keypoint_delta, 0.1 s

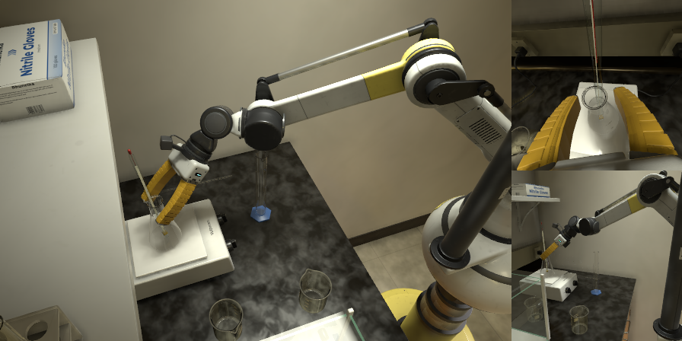R -240 745 574, -60 68 -42, -57 0 82, 61. Camera 1860, 0 73 69, 100 0 0

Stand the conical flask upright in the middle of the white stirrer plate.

R503496502498501503503501496
